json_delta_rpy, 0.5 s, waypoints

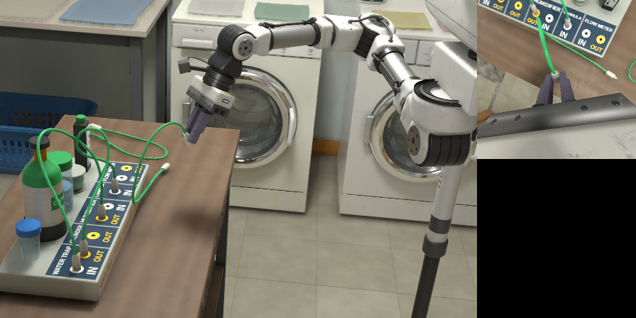R 721 -189 1017, 44 18 -88, 37 -93 0, 14. Base. Camera 894 1297 1735, -17 -87 -46, -99 16 5

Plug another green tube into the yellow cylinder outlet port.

{"arm": {"position": {"x": 129.0, "y": 152.1, "z": -43.1}, "rotation": {"roll": 6.9, "pitch": -17.6, "yaw": -29.9}, "grip": 0.00}}
